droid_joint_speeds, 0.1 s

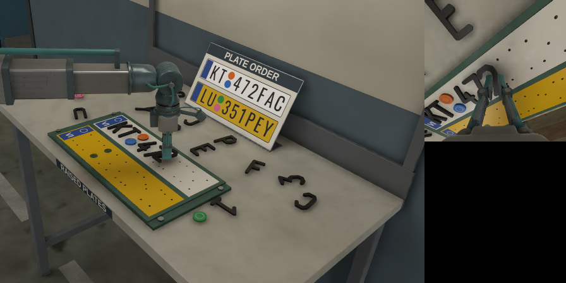R joints 28 88 116 114 0 -88 6, 659 -324 33, 0 0 -100, -56 -83 0, 9. Torso joints 663. Camera -6 -1157 710, 61 60 -51, 73 -68 7

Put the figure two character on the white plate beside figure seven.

[0.00, -0.04, -0.001, -0.001, 0.00, 0.04, 0.00, 1.00, 0.000]
